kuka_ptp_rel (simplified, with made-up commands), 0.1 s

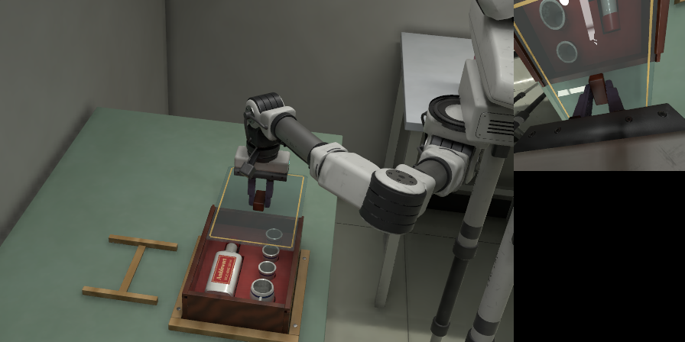R joints -72 105 84 124 74 86 37, 626 53 85, 0 -1 -100, 100 0 0, 24. Torso joints 564. Base. Camera 494 1234 993, 10 -81 -57, -99 -15 5

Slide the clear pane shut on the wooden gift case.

PTP_REL {A1 -2.20, A2 -0.43, A3 -0.02, A4 -0.80, A5 0.30, A6 0.48, A7 2.95}
GRIP(13.9)
